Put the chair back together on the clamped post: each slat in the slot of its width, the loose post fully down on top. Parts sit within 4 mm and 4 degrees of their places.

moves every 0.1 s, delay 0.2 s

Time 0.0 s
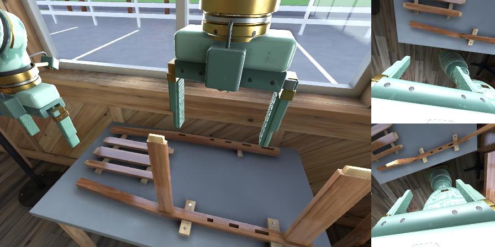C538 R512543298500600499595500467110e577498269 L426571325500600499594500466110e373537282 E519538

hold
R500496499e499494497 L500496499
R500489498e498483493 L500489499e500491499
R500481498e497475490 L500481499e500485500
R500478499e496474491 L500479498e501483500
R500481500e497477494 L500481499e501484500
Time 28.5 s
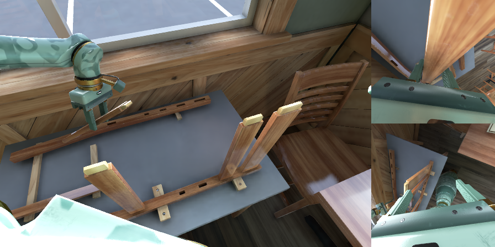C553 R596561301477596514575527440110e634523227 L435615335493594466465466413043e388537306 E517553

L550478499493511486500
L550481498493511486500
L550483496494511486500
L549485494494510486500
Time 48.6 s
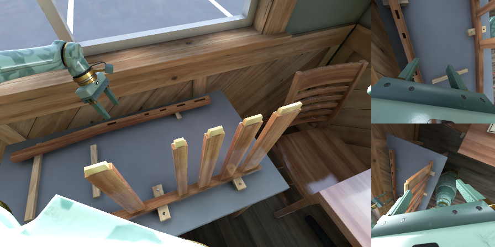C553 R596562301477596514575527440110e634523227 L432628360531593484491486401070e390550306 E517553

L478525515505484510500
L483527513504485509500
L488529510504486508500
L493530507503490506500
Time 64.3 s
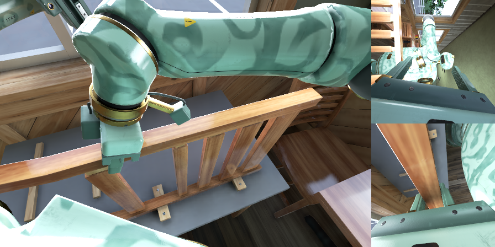C553 R467577285466593488534500406034e558528291 L460531336572488432478403493100e390540308 E517553

R500505498
R500505499
R500506499500500500500
R500506499501500500500
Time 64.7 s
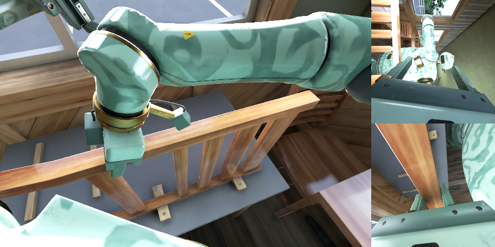C553 R467580285467594488534500406034e558530291 L460531336572488432478403493100e390540308 E517553

R501505499502500499500
R501504499
R501502499
R500500499500500499500
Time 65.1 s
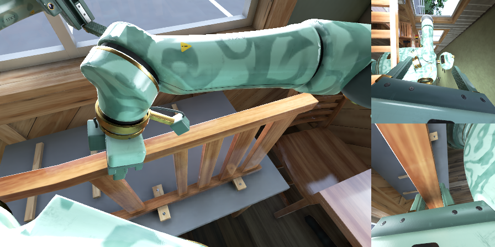C553 R467583285468594489534501406034e558531291 L460531336572488432478403493100e390540308 E517553

hold
hold
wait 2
R500500499501500500536
hold
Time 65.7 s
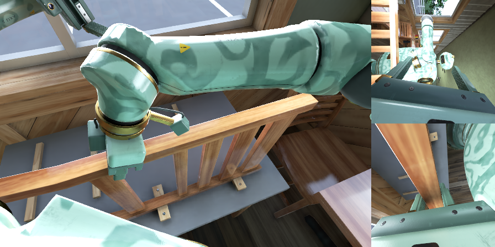C553 R467583285468594489534501406034e557531292 L460531336572488432478403493100e390540308 E517553

hold
R501500500
R501498500
R502493501
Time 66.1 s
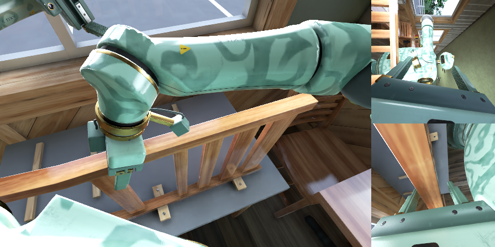C553 R467583285468594490534501406070e557531292 L460531336572488432477403493100e390540308 E517553

R505486501
R509479502
R514473502
R519469503
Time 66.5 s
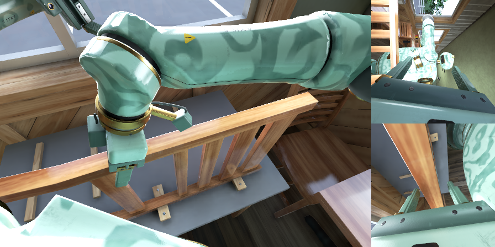C553 R469579285468594490534501406070e558529291 L460531336572488432477403493100e390540308 E517553

R521469502
R521473501
R517479501e514494497
R512486501e510496498
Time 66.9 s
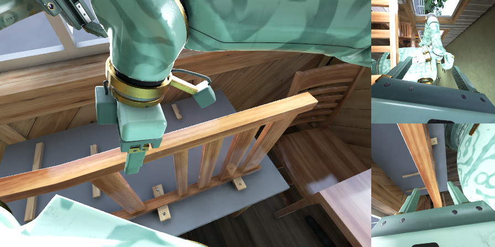C553 R476567287468594490534502406070e565522290 L460531336572488432477403493100e390540308 E517553

R507493501
R503497500
hold
hold
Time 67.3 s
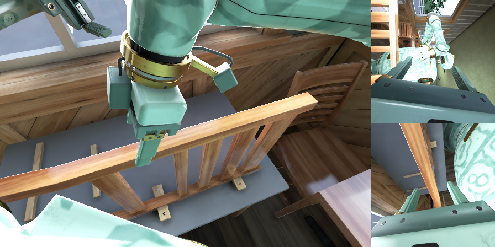C553 R481562287468594490534501406070e570520289 L460531336572488432477403493100e390540308 E517553

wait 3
R499501499
hold
R500501500
hold
hold
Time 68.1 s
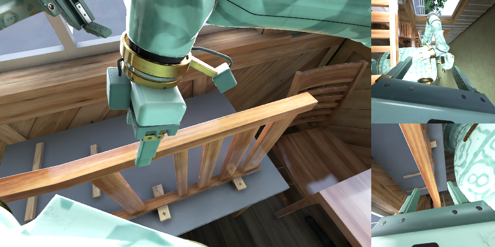C553 R481562287468594490534501406070e570520289 L460531336572488432478403493100e390540308 E517553

hold
hold
hold
hold
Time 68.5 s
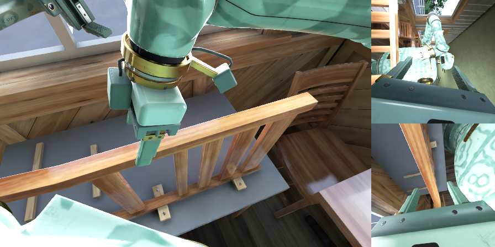C553 R481563287468594490534501406070e570520289 L460531336572488432478403493100e390540308 E517553

hold
hold
hold
hold
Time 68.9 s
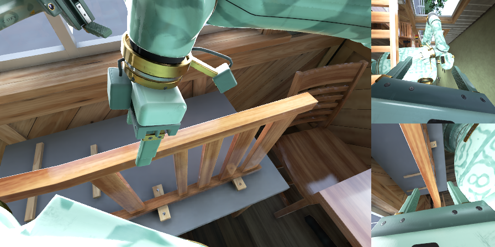C553 R481563287468594490534501406070e570520289 L460531336572488432478403493100e390540308 E517553

done
